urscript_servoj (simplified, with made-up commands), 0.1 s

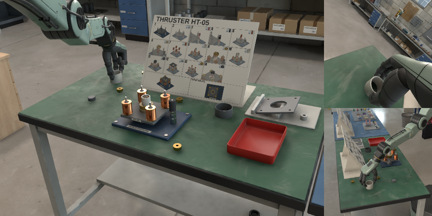R joints -40 49 30 -9 -42 15, 681 501 40, 1 0 -100, 87 50 1, 47, tips 20 23 149, 31 88 150, 8 89 150, -13 48 73. Torso joints 718. Base. Camera -88 -589 565, 61 64 -47, 71 -71 -5
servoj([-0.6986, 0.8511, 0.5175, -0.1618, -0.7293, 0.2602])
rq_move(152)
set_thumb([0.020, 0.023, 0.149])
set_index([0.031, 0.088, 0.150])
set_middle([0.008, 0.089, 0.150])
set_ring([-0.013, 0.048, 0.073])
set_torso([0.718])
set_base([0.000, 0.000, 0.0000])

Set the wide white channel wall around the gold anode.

servoj([-0.6952, 0.8040, 0.6442, -0.1459, -0.8088, 0.2379])
rq_move(185)
set_thumb([0.021, 0.031, 0.147])
set_index([0.030, 0.083, 0.150])
set_middle([0.008, 0.085, 0.149])
set_ring([-0.013, 0.049, 0.071])
set_base([0.000, 0.000, 0.0002])
